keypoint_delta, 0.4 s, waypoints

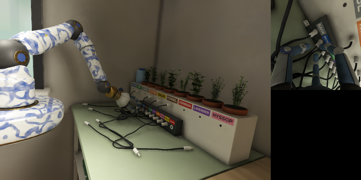R 25 272 923, 73 54 43, 67 -40 -63, 30, tips 0 -26 144, 17 10 147, -20 12 145. Base. Camera 321, 1 17 99, 100 -8 0

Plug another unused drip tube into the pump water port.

R461448482434531517461531541t500538477i454474456m546473459 B500500500
